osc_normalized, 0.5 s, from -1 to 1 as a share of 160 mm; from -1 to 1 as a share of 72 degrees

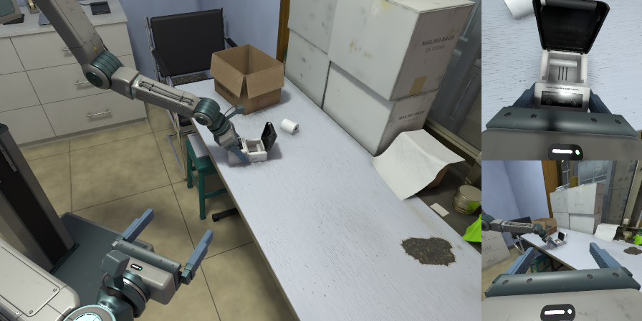R 699 -132 296, 1 100 -8, 100 -1 1, 110. L 605 410 25, 47 29 -83, 53 -85 0, 88. Camera 933 -411 762, -28 69 -66, 93 38 0

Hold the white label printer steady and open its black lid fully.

[-0.001, -0.002, 0.000, 0.000, 0.000, 0.000, -1.00, -0.017, -0.011, 0.030, 0.002, 0.000, 0.000, -1.00]
